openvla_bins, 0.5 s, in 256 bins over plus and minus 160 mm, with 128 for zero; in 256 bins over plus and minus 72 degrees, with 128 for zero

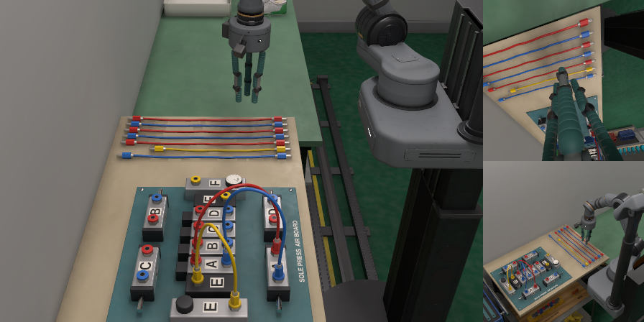R 14 -170 1454, -3 82 58, 89 -23 38, 31. Base. Camera 853, 1 -81 -59

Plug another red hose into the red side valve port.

133 128 138 117 78 107 57 128 128 128
